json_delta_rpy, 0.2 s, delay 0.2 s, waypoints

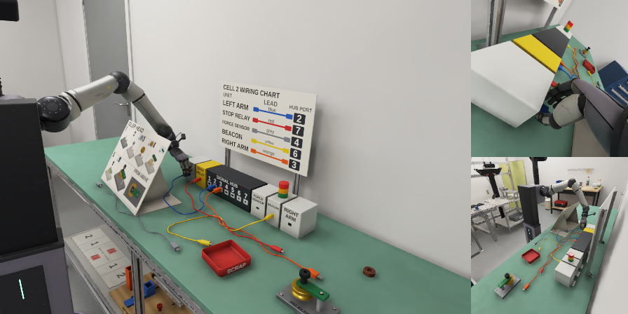R 83 -659 58, 1 -23 -97, -100 -8 1, 26, tips 12 21 104, 18 59 105, 3 59 105, -10 59 102. Base. Camera -1161 -115 585, 79 -52 -32, -53 -84 4

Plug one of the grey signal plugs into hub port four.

{"arm": {"position": {"x": 16.9, "y": 7.4, "z": 64.0}, "rotation": {"roll": -0.1, "pitch": 0.0, "yaw": 0.0}, "grip": 0.33, "thumb": {"thumb_x": -0.2, "thumb_y": 0.3, "thumb_z": 0.0}, "index": {"index_x": 0.0, "index_y": -0.2, "index_z": -0.1}, "middle": {"middle_x": 0.0, "middle_y": 0.5, "middle_z": 0.0}}, "base": {"forward": 0.1, "left": -0.4, "turn_left": 0.0}}
